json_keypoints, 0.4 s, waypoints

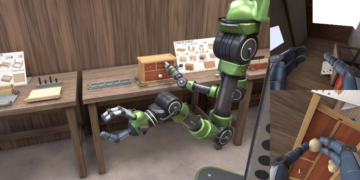R 580 -394 957, 65 -76 -2, -39 -32 -86, 20, tips 0 -20 145, 12 18 146, -12 18 146. L 390 664 1114, 56 79 25, 15 21 -97, 40, tips 0 29 145, 12 -28 147, -12 -28 147. Base. Camera 28 1109 1489, 45 -79 -41, -88 -47 -5
{"right": {"points": [501.9, -302.8, 959.0, 588.1, -387.3, 974.5, 572.3, -400.1, 939.5], "thumb": [0.0, -19.8, 144.6], "index": [11.5, 17.9, 145.8], "middle": [-11.5, 17.6, 145.9]}, "left": {"points": [323.0, 569.3, 1083.3, 394.2, 670.4, 1084.9, 385.4, 657.9, 1142.9], "thumb": [0.0, 29.0, 145.5], "index": [11.5, -28.2, 147.0], "middle": [-11.5, -28.0, 146.8]}, "base": [0.0, 0.0, 0.000]}

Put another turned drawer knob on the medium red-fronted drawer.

{"right": {"points": [507.4, -308.9, 957.3, 590.6, -395.6, 968.3, 580.9, -404.0, 945.8], "thumb": [0.0, -10.2, 141.5], "index": [11.5, 8.7, 142.4], "middle": [-11.5, 9.9, 143.6]}, "left": {"points": [323.0, 568.6, 1083.7, 394.2, 669.7, 1085.3, 385.4, 657.2, 1143.4], "index": [11.5, -28.3, 146.9], "middle": [-11.5, -28.1, 146.7]}, "base": [-0.5, 0.4, 0.000]}
